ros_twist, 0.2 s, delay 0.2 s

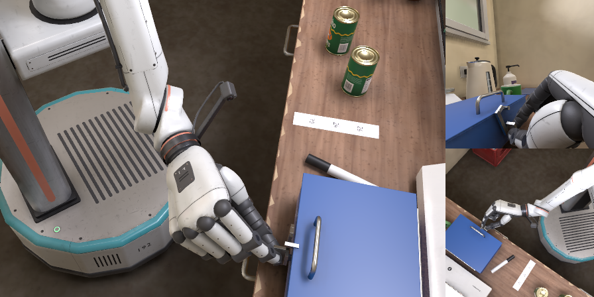R 75 -735 39, 33 -77 -55, -58 -62 53, 0, tips 23 56 175, 25 78 177, 9 63 89, -15 60 80, -31 60 72. Camera -146 -927 671, 34 49 -80, 84 -55 2

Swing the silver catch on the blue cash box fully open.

twist: {linear: {x: 0.005, y: 0.004, z: -0.005}, angular: {x: -0.40, y: 0.60, z: 0.13}}
gripper: {position: 0.001}
thumb: {thumb_x: 0.000, thumb_y: 0.000, thumb_z: 0.000}
index: {index_x: 0.000, index_y: 0.000, index_z: 0.000}
middle: {middle_x: 0.000, middle_y: 0.000, middle_z: 0.000}
ring: {ring_x: 0.000, ring_y: 0.000, ring_z: 0.000}
little: {little_x: 0.000, little_y: 0.000, little_z: 0.000}
